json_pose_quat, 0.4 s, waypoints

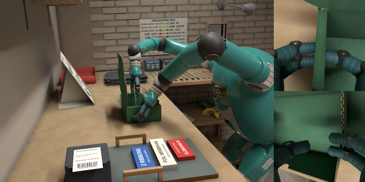R 560 -92 70, 5 36 -93, 3 -93 -36, 26, tips 0 -22 130, 12 22 130, -12 20 131. L 602 114 20, 63 3 -78, 3 -100 -2, 5, tips 0 12 127, 12 -10 130, -12 -10 130. Base. Camera 749 1202 455, -14 -95 -27, -99 16 -3
{"right": {"position": [0.560, -0.092, 0.070], "rotation": [0.183, -0.983, -0.008, -0.027], "gripper": 0.026, "thumb": [0.000, -0.022, 0.130], "index": [0.012, 0.022, 0.130], "middle": [-0.012, 0.020, 0.131]}, "left": {"position": [0.602, 0.114, 0.020], "rotation": [0.015, -0.942, -0.010, -0.335], "gripper": 0.005, "thumb": [0.000, 0.012, 0.127], "index": [0.012, -0.010, 0.130], "middle": [-0.012, -0.010, 0.130]}, "base": [0.000, 0.000, 0.000]}

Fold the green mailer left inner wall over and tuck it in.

{"right": {"position": [0.559, -0.092, 0.054], "rotation": [0.191, -0.982, -0.005, -0.014], "gripper": 0.033, "thumb": [0.000, -0.022, 0.129], "index": [0.012, 0.029, 0.135], "middle": [-0.012, 0.027, 0.134]}, "left": {"position": [0.605, 0.113, 0.019], "rotation": [0.002, -0.936, -0.004, -0.352], "gripper": 0.000, "thumb": [0.000, 0.009, 0.126], "index": [0.012, -0.006, 0.129], "middle": [-0.012, -0.005, 0.128]}}
